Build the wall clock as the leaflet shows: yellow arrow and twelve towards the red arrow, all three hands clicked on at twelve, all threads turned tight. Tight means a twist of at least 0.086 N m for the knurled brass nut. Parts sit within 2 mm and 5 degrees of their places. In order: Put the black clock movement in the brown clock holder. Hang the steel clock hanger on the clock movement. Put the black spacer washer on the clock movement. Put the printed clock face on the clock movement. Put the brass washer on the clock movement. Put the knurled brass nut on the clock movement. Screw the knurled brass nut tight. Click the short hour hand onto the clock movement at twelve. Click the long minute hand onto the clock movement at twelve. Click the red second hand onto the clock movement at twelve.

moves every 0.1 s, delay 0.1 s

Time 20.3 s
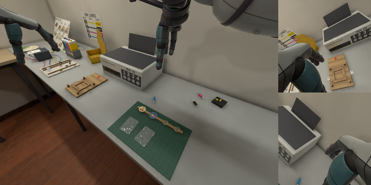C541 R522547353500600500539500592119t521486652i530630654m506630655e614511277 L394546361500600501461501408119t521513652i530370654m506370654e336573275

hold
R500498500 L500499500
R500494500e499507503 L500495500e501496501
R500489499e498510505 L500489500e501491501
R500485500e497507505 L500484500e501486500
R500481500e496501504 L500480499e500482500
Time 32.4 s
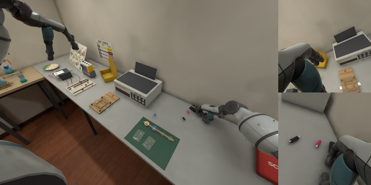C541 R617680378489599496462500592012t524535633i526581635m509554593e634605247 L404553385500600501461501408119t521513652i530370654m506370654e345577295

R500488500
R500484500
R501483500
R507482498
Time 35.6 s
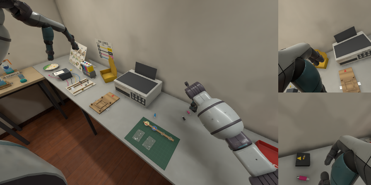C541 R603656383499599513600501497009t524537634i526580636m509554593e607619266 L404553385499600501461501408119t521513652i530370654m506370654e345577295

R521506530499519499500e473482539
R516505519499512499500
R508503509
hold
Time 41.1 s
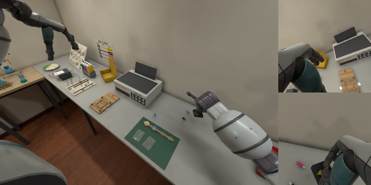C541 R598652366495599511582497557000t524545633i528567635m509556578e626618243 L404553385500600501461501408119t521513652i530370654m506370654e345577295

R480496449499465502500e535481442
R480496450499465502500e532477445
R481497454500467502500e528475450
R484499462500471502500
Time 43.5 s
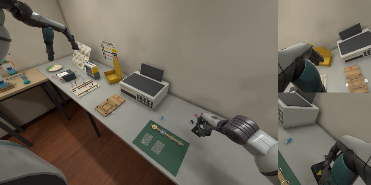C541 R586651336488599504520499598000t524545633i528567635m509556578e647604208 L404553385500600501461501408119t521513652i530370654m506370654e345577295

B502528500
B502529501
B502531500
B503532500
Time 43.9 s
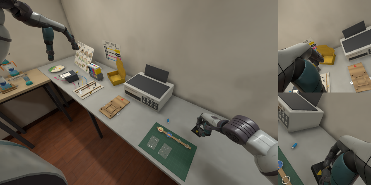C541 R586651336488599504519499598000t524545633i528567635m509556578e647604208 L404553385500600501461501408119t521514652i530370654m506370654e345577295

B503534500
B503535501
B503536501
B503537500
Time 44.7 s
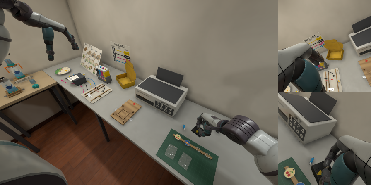C541 R586651336488599504520499598000t524545633i528567635m509556578e649604207 L404553385500600501461501408119t521513652i530370654m506370654e347577294

B503541500
B504542500
B504542501
B504543501
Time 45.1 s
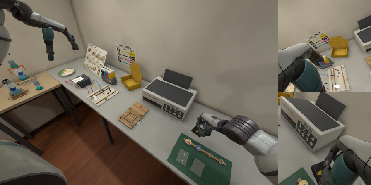C541 R586651336488599504519499598000t524545633i528567635m509556578e649604207 L404553385500600501461501408119t521514652i530370654m506370654e347577294

B503543501
B503544500
B503544500
B504544500
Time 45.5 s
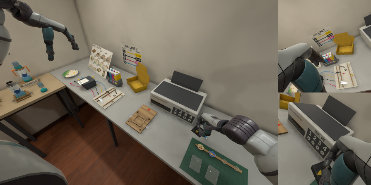C541 R586651336488599503519499598000t524545633i528567635m509556578e649604207 L404553385500600501461501408119t521513652i530370654m506370654e347577294

B504543501
B504543501
B503543500
B503543500
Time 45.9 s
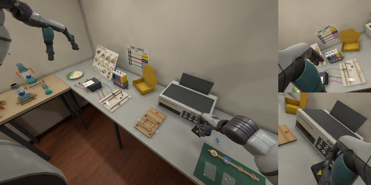C541 R586651336488599503520499598000t524545633i528567635m509556578e647604208 L404553385500600501461501408119t521513652i530370654m506370654e345577295

B503542500
B504541501
B504540501
B503540500
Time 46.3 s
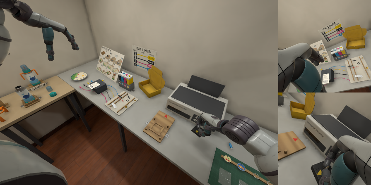C541 R586651336488599504519499598000t524545633i528567635m509556578e649604207 L404553385500600501461501408119t521514652i530370654m506370654e347577294

B503539500
B503539500
B503537501
B503536500
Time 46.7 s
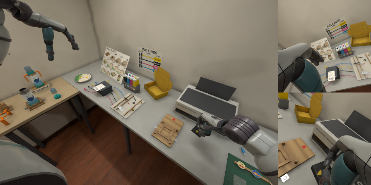C541 R586651336488599504519499598000t524545633i528567635m509556578e647604208 L404553385500600501461501408119t521513652i530370654m506370654e345577295

B503535500
R501500500 B503534500
B502532501
B502530501
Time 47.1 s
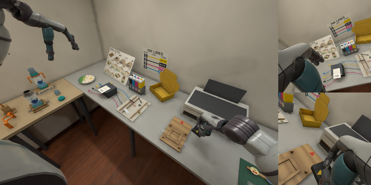C541 R586651336488599503520499598000t524545633i528567635m509556578e649604207 L404553385500600501461501408119t521513652i530370654m506370654e346577294

B502529500
B503528500
B502526500
B502524501
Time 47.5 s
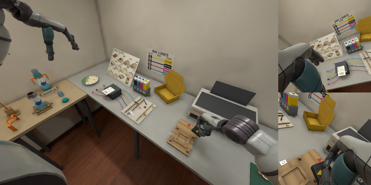C541 R586651336488599503520499598000t524545633i528567635m509556578e647604208 L404553385500600501461501408119t521513652i530370654m506370654e345577295

B502523500
B502521500
B501519500
B501517500
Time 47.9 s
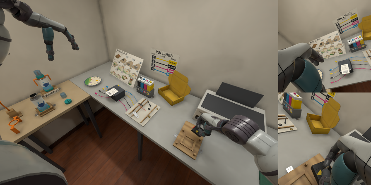C541 R586651336488599503519499598000t524545633i528567635m509556578e648604207 L404553385500600501461501408119t521513652i530370654m506370654e346577295

B501515500
B501513500
B501511501
Rt502505499i500495497 B501509500
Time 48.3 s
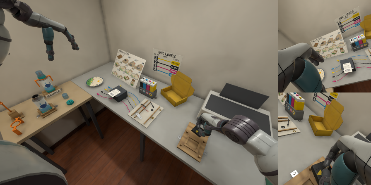C541 R586651336488599503520499598000t524545633i528567635m509556578e648604208 L404553385500600501461501408119t521513652i530370654m506370654e346577295

B501507500
B501505500
hold
hold
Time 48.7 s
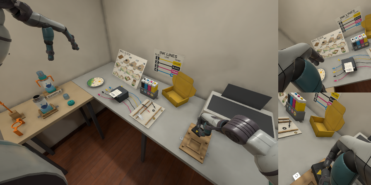C541 R586651336488599503520499598000t525545633i527567635m509556578e647604208 L404553385500600501461501408119t521513652i530370654m506370654e345577295

hold
R488499500500492500500
R474499501500484500500
R464499502500474500500
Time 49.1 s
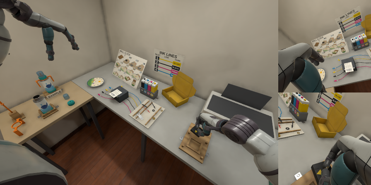C541 R582651336488599503512499599000t525545633i527567635m509556578e647604209 L404553385500600501461501408119t521513652i530370654m506370654e345577295

R463500501500466500500
R466500500500461501500
R472501498500460501500
R478501497500459501500
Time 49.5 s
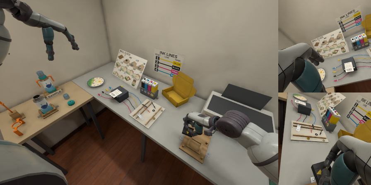C541 R569651335489599497466499594000t525545633i527567635m509556578e647602216 L404553385500600501461501408119t521513652i530370654m506370654e345577295

R481502497500458502500
R484503497499458502500
R487504496499459501500
R490503496500459501500
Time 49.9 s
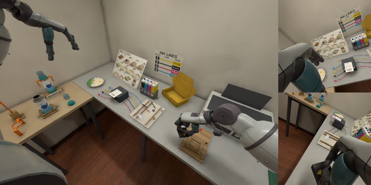C541 R561652333493599491416499554000t525545633i527567635m509556578e645600229 L404553385499600501461501408119t521513652i530370654m506370654e345577295

R493504495499458501500
R495504494499458500500
R497505494499458500500e483498539
R500505494499459500500e484495538
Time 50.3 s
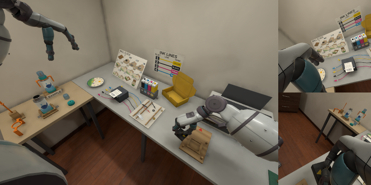C541 R559654331499599489400498498000t525545633i527567635m509556578e639601243 L404553385499600501461501408119t521513652i530370654m506370654e345577295

R503506493499459499500
R505507492499458499500
R508506492499458499500
R511507492499458499500e486491529
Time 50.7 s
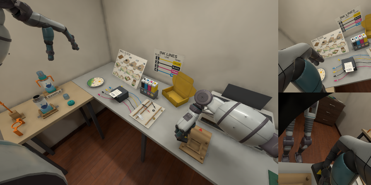C541 R561656328504599490414498450000t525545633i527567635m509556578e634599253 L404553385499600501461501408119t521513652i530370654m506370654e345577295

R514507492500458498500e494475529
R518508491500458498500e501456530
R523508491500459498500e504444530
R529510490499461499500e505449522
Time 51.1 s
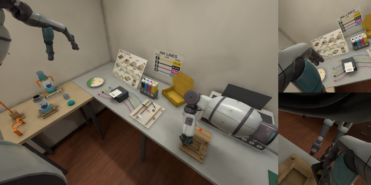C541 R567660325510599495456500410000t525545633i527567635m509556578e631590264 L404553385499600501461501408119t521513652i530370654m506370654e345577295

R534510490499464499500e505458514
R535510490499470499500e507471504
R533507492500477499500e508483497
R521506495499487499500
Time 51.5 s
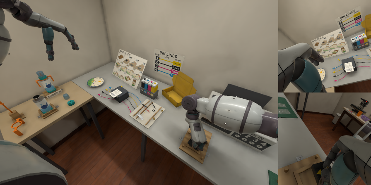C541 R582664321511599501504500400000t525545633i527567635m509556578e635572269 L404553385500600501461501408119t521513652i530370654m506370654e345577295

hold
hold
R500500500
hold
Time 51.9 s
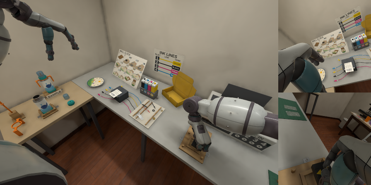C541 R584665321512599500509499400000t525545633i527567635m509556578e635571269 L404553385500600501461501408119t521513652i530370654m506370654e345577295

R500504502499499499500e496498505
R500508505498498499500e492496511
R500511507498498499500e490495514
R500511507497498499500t500505498e490497513
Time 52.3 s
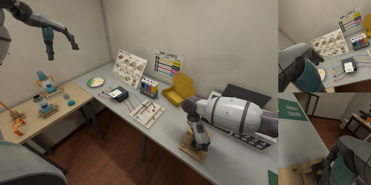C541 R584667323513599499511497401000t525545633i527567635m509556578e632570273 L404553385500600501461501408119t521513652i530370654m506370654e345577295

R500511507497498499500e489500512
R500510506498498499500
R500506504499498500500
R500502501
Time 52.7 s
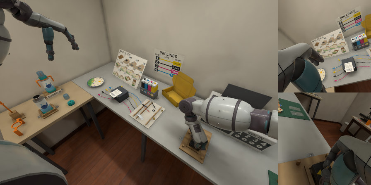C541 R584672325514599496513494401000t524545633i527567635m509556578e629571276 L404553385500600501461501408119t521513652i530370654m506370654e345577295

hold
hold
R501500500500503501500
R502500500499505502500
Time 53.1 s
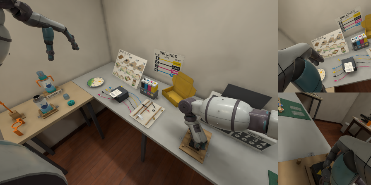C541 R584671325513599496513494401000t524545633i527567635m509556578e629571276 L404553385500600501461501408119t521513652i530370654m506370654e345577295

R502501500
R500502500
R499503500
R499503500
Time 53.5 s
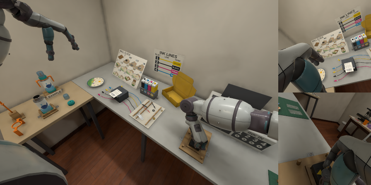C541 R584672325512599494510493401000t524545633i527567635m509556578e629572276 L404553385500600501461501408119t521513652i530370654m506370654e345577295

R500505500
R500505500
R500505499
R500504500
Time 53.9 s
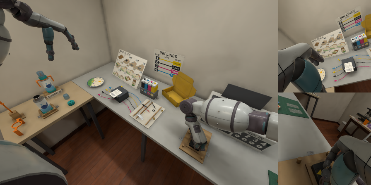C541 R584674325512599494510493401000t524545633i527567635m509556578e629574276 L404553385500600501461501408119t521513652i530370654m506370654e345577295

hold
hold
hold
hold
Rt500502500i500497499
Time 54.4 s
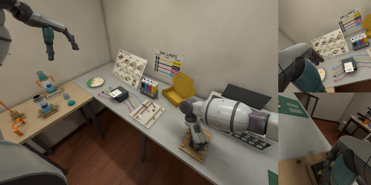C541 R584674325512599495510493401000t524545633i527568635m509556578e629574276 L404554385500600501461501408119t521513652i530370654m506370654e345577295

Rt500499500i500499500
Ri500501500
Rt500499500
Rt500499500i500501499
Rt500498501i500501500
Rt500493501i499506500m500500501
Rt500488502i498512500m500499507
Rt500487502i499510500m500498509
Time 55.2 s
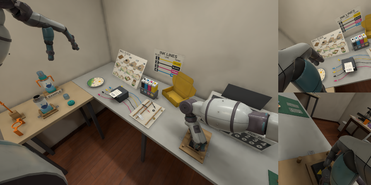C541 R584674325512599495510493401001t524542631i527573635m509556579e629574276 L404553385500600501461501408119t521513652i530370654m506370654e345577295

R501501500500501500500t500488503i500504500m500498509
R501502501t500490503m500500507
Rt500493501i500499500m500501505
Rt500495501
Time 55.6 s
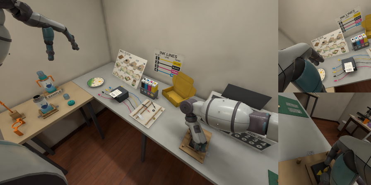C541 R584674325512599495509494401013t524533632i526580635m509554590e629574276 L404553385500600501461501408119t521513652i530370654m506370654e345577295

hold
Rt500499501m500500501
hold
Rt500500501
Rt500501501
Rt500502501
Rt500502501
Rt500502501
hold
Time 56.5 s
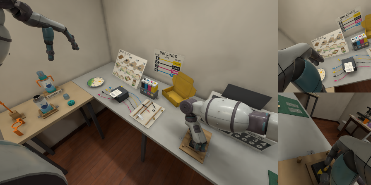C541 R584674325512599495509494401012t524534632i526580635m509554593e629574276 L404553385500600501461501408119t521513652i530370654m506370654e345577295

Rt500501501
Rt500500502
hold
Rt500500501
Rt500500501
R501502499
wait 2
R501500499
R501497499
R501491499t500500501
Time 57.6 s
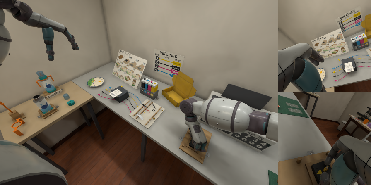C541 R584674325512599495509494401012t524535633i526580635m509554593e629573276 L404553385500600501461501408119t521513652i530370654m506370654e345577295

R501483500
R500478500t500501500e505486499
R499479499t500502499e504486500
R500485500
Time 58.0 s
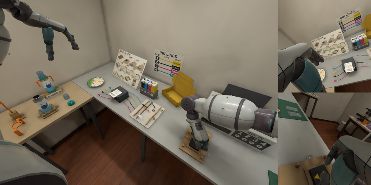C541 R584666325512599495509494401011t524535634i526580635m509554593e631569275 L404553385500600501461501408119t521513652i530370654m506370654e345577295

hold
hold
R500501500
hold
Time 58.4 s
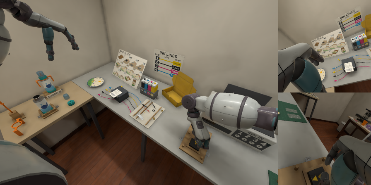C541 R584664325512599494509493401010t524536633i526580635m509554593e631568275 L404553385500600501461501408119t521513652i530370654m506370654e345577295

R501494498500502500500
R504484494500505500500e509488493
R510473488501511500500e516473487
R515467481501518500500e524470477
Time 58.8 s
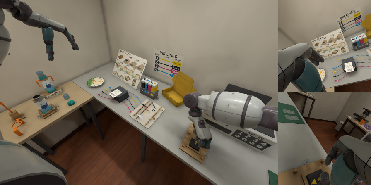C541 R586658322512599494501494400010t524536633i526579635m509554593e635563272 L404553385500600501461501408119t521513652i530370654m506370654e345577295

R522465472500525500500e532476461
R528468463500531501500e539484444
R534471457501535501500e541486430
R536477452501538500500e539488421
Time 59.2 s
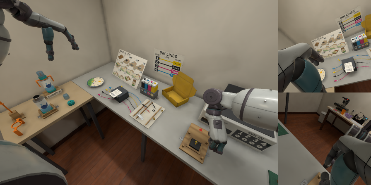C541 R597645309509599492462496408010t524536633i526579635m509554593e650554251 L404553385500600501461501408119t521513652i530370654m506370654e345577295

R537483451500539500500e534491415
R537487451500539500500e528494411
R537491451500539500500e521499407
R536495451500539500500
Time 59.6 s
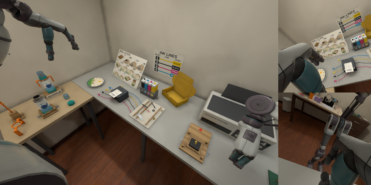C541 R609639291506599490424498435010t524536633i526579635m509554593e659551225 L404553385500600501461501408119t521514652i530370654m506370654e345577295

R536498452500538500500
R534501456500536499500
R528504462500532499500
R521504471500526499500
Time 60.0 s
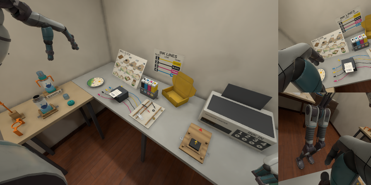C541 R624639271501599488401499488010t524536633i526579635m509554593e662550182 L404553385500600501461501408119t521513652i530370654m506370654e345577295

R513504482500517500500
R506502493500508500500
hold
hold
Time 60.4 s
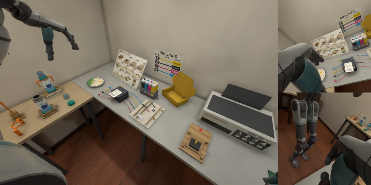C541 R628640266499599488400499504010t524536633i526579635m509554593e660550172 L404553385500600501461501408119t521513652i530370654m506370654e345577295

hold
Lm500501500
Li497500500m500518500
Li495500500m500549485
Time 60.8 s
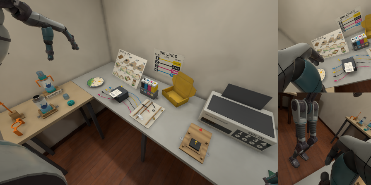C541 R628640266499599488400500504010t524536633i526579635m509554593e660550172 L404553385500600501461501408119t521514652i530370654m506371655e345577295

Li493500499m502566457
Lm503551443
Lm503523458
Li499500500
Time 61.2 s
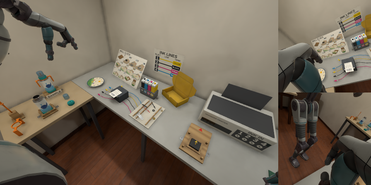C541 R628640266499599488400500504010t524536633i526579635m509554593e660550172 L404553385500600501461501408086t521514652i522371653m508445599e345577295

Lm500501494
hold
Lm500500499
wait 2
L501501501
L504502502
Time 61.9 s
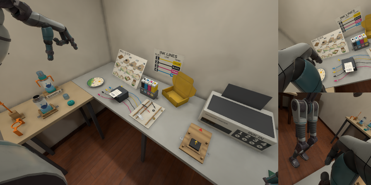C541 R628640266499599488400500504010t524536633i526579635m509554593e660550172 L404553385500600501461501408085t521514652i522371653m509445593e345577295

L507504504
L510506505e503502504
L512508506500501500500e505503506
L516510508e505504506
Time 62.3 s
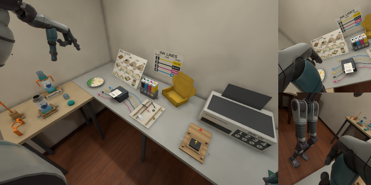C541 R628640266499599488400500504010t524536633i526579635m509554593e660550172 L407555386500600501461501408085t521514652i522371653m509445593e345577296

L518512509e504501506
L521514510500501499500e505502507
L524515510e506503508
R500500500 L526516511501502499500e507503509
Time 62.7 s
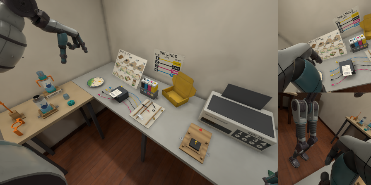C541 R628640266499599488400500504010t524536633i526579635m509554593e660550172 L415560390500600500460500408085t521514652i522371653m509445593e347577299

L529518511501502500500e507503509
L531520510501502500500e508501511
L534520510501502499500e508502511
L536523509501502499500e508502511
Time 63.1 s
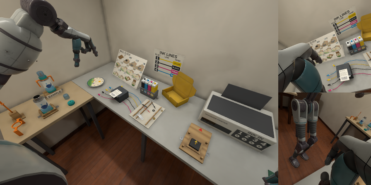C541 R628640266499599488400500504010t524536633i526579635m509554593e660550172 L429569395500600501457501410085t521514652i522371653m509445593e350577304

L537523508501503499500e509501511
L538524507501503500500e508499511
L539526506501503500500e509499512
L539527504501504500500e508498512
